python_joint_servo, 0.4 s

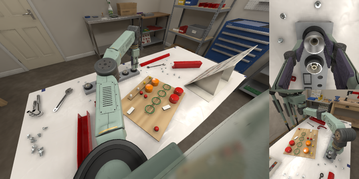R joints 9 100 86 43 86 100 34, 812 -352 81, 1 0 -100, -100 -5 -1, 41. Torso joints 577. Base. Head -29 48. Camera 224 -38 505, 59 -33 -74, -48 -88 0
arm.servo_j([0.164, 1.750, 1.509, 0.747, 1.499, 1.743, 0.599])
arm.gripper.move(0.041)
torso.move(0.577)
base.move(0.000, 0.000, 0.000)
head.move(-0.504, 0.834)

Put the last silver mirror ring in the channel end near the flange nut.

arm.servo_j([0.155, 1.749, 1.508, 0.755, 1.494, 1.748, 0.597])
arm.gripper.move(0.032)
head.move(-0.502, 0.833)
